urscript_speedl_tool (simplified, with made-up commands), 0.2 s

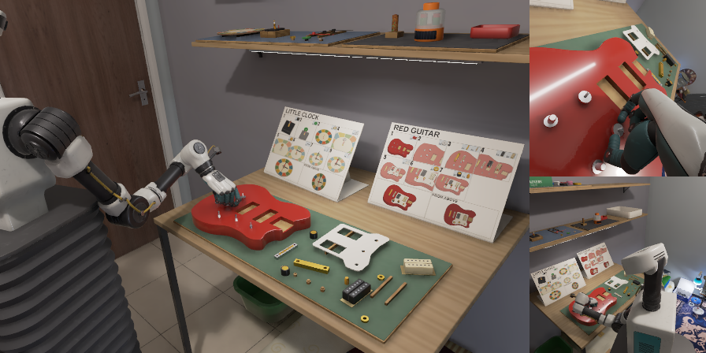R -180 671 1247, 0 100 0, 86 1 -52, 12, tips 19 28 106, 18 65 108, 7 45 63, -10 42 57, -22 41 51. Base. Camera 1504, -3 41 91, 100 8 0

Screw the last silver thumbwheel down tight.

speedl(in_tool([0.002, -0.002, 0.000, -0.01, 0.00, -0.22]), a=5)
rq_move(224)
set_thumb([-0.006, 0.001, 0.000])
set_index([0.000, 0.005, 0.000])
set_middle([0.000, -0.006, 0.029])
set_ring([0.001, -0.005, 0.015])
set_little([-0.001, -0.007, 0.015])
set_base([0.000, 0.000, 0.00])
